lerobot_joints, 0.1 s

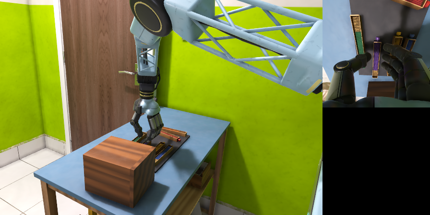R joints -7 68 -45 78 53 55 119, 815 -256 854, 0 0 -100, -98 -18 0, 29, tips 0 -26 174, 30 27 177, 0 27 177, -30 27 177. Torso joints 575. Camera 193 476 1315, 56 -76 -32, -79 -61 5
{"j1.pos": -6.8, "j2.pos": 68.4, "j3.pos": -45.0, "j4.pos": 78.0, "j5.pos": 53.2, "j6.pos": 55.2, "j7.pos": 119.0, "grip.pos": 19, "thumb_x.pos": 0.0, "thumb_y.pos": -25.7, "thumb_z.pos": 174.3, "index_x.pos": 30.3, "index_y.pos": 27.1, "index_z.pos": 177.4, "middle_x.pos": 0.0, "middle_y.pos": 27.0, "middle_z.pos": 177.4, "ring_x.pos": -30.3, "ring_y.pos": 27.1, "ring_z.pos": 177.4, "t1.pos": 575.5}

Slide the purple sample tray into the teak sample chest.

{"j1.pos": -6.7, "j2.pos": 68.7, "j3.pos": -44.7, "j4.pos": 78.1, "j5.pos": 53.4, "j6.pos": 54.8, "j7.pos": 118.8, "grip.pos": 18, "thumb_x.pos": 0.0, "thumb_y.pos": -26.4, "thumb_z.pos": 175.2, "index_x.pos": 30.3, "index_y.pos": 26.8, "index_z.pos": 177.2, "middle_x.pos": 0.0, "middle_y.pos": 26.8, "middle_z.pos": 177.2, "ring_x.pos": -30.3, "ring_y.pos": 26.8, "ring_z.pos": 177.2, "t1.pos": 575.6}
